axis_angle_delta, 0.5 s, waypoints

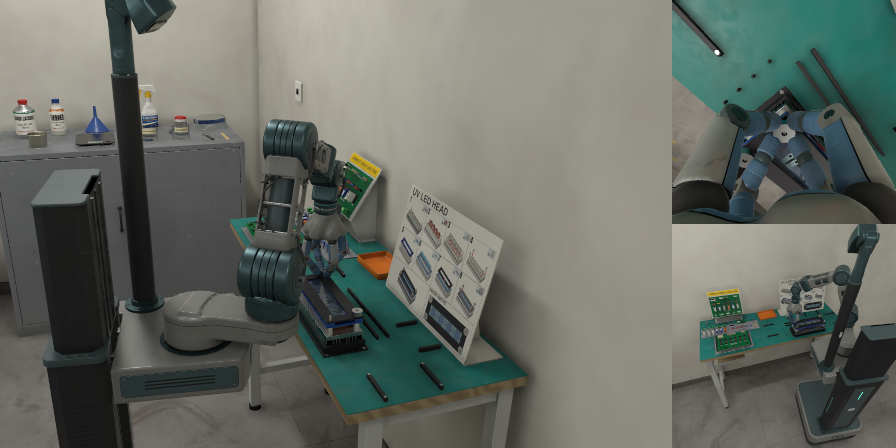R 385 265 98, 0 0 -100, 24 -97 0, 17, tips 0 -17 157, 18 0 157, 0 19 157, -18 0 156. Base. Camera 92 -1200 792, 20 91 -36, 98 -20 3

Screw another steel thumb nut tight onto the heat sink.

position: 0.1 -0.1 0.2; rotation: 0.00 -0.03 1.00 14.6; gripper: 1.4; thumb: 0.0 -0.1 0.0; index: 0.1 0.0 0.0; middle: 0.0 0.1 0.0; ring: -0.1 0.0 0.0
base: 0.1 0.0 0.0
